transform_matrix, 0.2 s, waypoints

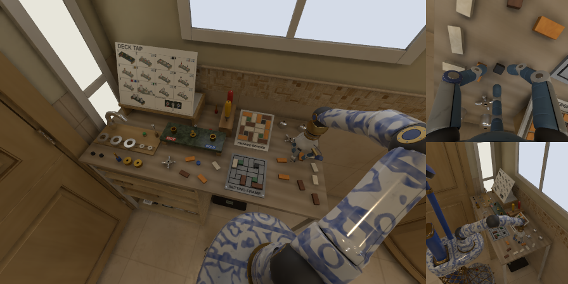R 552 -100 46, -1 0 -100, 8 100 0, 42, tips 0 -29 147, 25 15 146, -25 15 147. Base. Camera 12 170 751, 58 15 -80, 25 -97 0
matrix: -0.996 0.083 -0.010 0.552 0.083 0.997 0.002 -0.100 0.010 0.001 -1.000 0.046; gripper: 0.042; thumb: 0.000 -0.029 0.147; index: 0.025 0.015 0.146; middle: -0.025 0.015 0.147
base: 0.000 0.000 0.000

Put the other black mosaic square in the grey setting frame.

matrix: -0.998 0.066 -0.006 0.552 0.066 0.998 0.003 -0.099 0.006 0.003 -1.000 0.041; gripper: 0.041; thumb: 0.000 -0.027 0.147; index: 0.025 0.014 0.147
